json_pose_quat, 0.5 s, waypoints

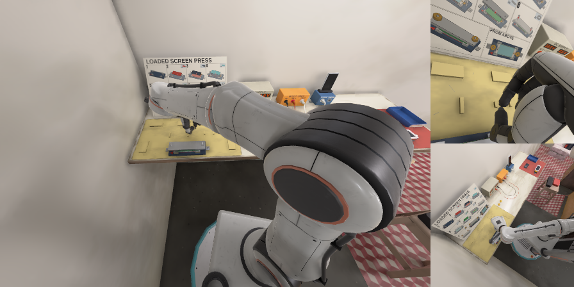R 491 363 84, 2 0 -100, 95 -32 2, 0, tips 24 51 154, 26 80 157, 9 63 93, -14 60 83, -31 58 75. Base. Camera 15 172 588, 62 12 -78, 18 -98 0
{"arm": {"position": [0.491, 0.363, 0.084], "rotation": [0.005, 0.813, 0.582, 0.007], "gripper": 0.000, "thumb": [0.024, 0.051, 0.154], "index": [0.026, 0.080, 0.157], "middle": [0.009, 0.063, 0.093], "ring": [-0.014, 0.060, 0.083], "little": [-0.031, 0.058, 0.075]}, "base": [0.000, 0.000, 0.000]}

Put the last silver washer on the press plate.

{"arm": {"position": [0.406, 0.441, 0.075], "rotation": [-0.001, 0.767, 0.642, 0.004], "thumb": [0.024, 0.055, 0.153], "index": [0.027, 0.077, 0.156], "little": [-0.030, 0.058, 0.076]}}
